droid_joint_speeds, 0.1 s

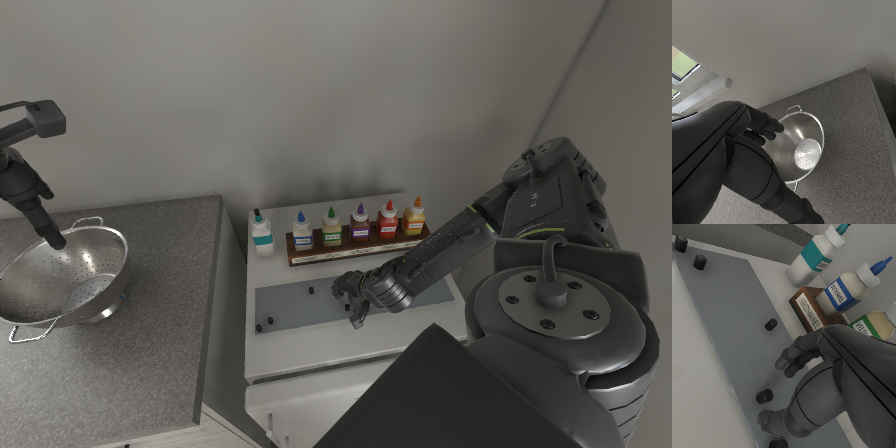R joints 66 75 -124 123 -6 -47 104, 356 -308 42, 0 0 -100, 100 -3 0, 42, tips 12 12 104, 20 66 105, 6 67 106, -8 34 55, -18 33 50. L joints 135 23 -116 106 -89 66 -98, 510 31 447, 0 0 -100, -100 0 0, 81, tips 13 10 103, 18 -89 104, 3 -90 105, -11 -90 102, -24 -88 86. Torso joints 871. Base. Head -42 47. Camera 113 -55 691, 51 -45 -73, -67 -75 0

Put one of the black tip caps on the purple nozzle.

[-0.20, -0.20, 0.02, -0.25, -0.21, 0.04, 0.26, 0.55, 0.003, 0.037, 0.000, -0.007, -0.036, 0.000, -0.010, -0.039, -0.010, 0.000, 0.000, 0.000, 0.000, 0.000, 0.000, 0.00, 0.00, 0.00, -0.01, 0.00, 0.00, 0.00, 0.00, 0.000, 0.000, 0.000, 0.000, 0.000, 0.000, 0.000, 0.000, 0.000, 0.000, 0.000, 0.000, 0.000, 0.000, 0.000, -0.001, 0.000, 0.000, 0.00, 0.00, 0.00]
